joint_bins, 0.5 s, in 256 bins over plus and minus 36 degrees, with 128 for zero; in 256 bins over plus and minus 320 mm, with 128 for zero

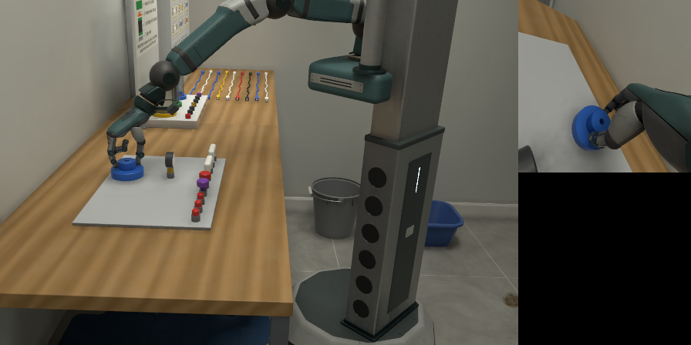R joints -73 72 54 16 0, 271 725 47, 0 0 -100, 30 95 0, 24, tips 15 19 124, 15 72 125, 7 44 70. Torso joints 727. Base. Camera -828 1379 518, 65 -67 -37, -71 -70 3

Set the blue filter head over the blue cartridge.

142 83 177 125 127 24 128 128 128 128 128 128 128 128 127 128 128 128 128
